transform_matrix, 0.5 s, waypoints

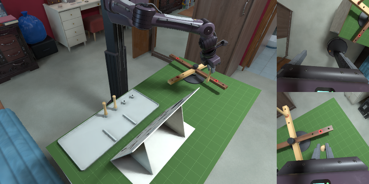R 666 -133 187, 26 33 -91, 77 -63 -1, 17. L 338 405 360, 0 0 -100, 0 -100 0, 110. Base. Camera 711 -1063 761, -37 65 -67, 87 49 0
right matrix: 0.577 0.774 0.261 0.666 0.698 -0.633 0.334 -0.133 0.424 -0.011 -0.905 0.187; gripper: 0.017
left matrix: 1.000 -0.001 -0.003 0.338 -0.001 -1.000 -0.001 0.405 -0.003 0.001 -1.000 0.360; gripper: 0.110
base: 0.000 0.000 0.000

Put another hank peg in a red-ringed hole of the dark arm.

right matrix: 0.581 0.765 0.279 0.709 0.692 -0.644 0.325 -0.059 0.428 0.005 -0.904 0.190; gripper: 0.000
left matrix: 1.000 -0.001 -0.002 0.338 -0.001 -1.000 -0.001 0.406 -0.002 0.001 -1.000 0.360
